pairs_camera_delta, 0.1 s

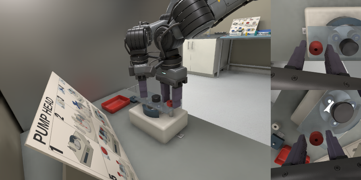R 33 7 586, 12 90 41, 2 41 -91, 42. L 123 38 486, 13 91 40, -49 -30 82, 42. Base. Camera 1199, -12 -90 -41

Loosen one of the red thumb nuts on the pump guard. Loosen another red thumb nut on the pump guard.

R: position x=+1 y=+4 z=+2 rotation rx=-0.2 ry=+0.0 rz=+0.1 grip=-23 | L: position x=+1 y=+5 z=+2 rotation rx=-0.1 ry=+0.0 rz=+0.2 grip=-23
